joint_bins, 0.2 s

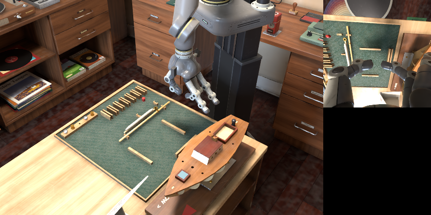R joints -39 31 3 127 -8 25 -77, 364 279 1003, 0 2 -100, -39 92 2, 19, tips 0 -22 158, 30 123 159, 0 20 160, -30 122 160. Torso joints 927. Base. Camera 888 1158 1806, -34 -69 -64, -89 46 -2

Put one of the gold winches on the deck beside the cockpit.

157 133 131 127 125 124 106 32 128 128 128 128 129 127 128 128 128 128 128 128 128 128 128 128
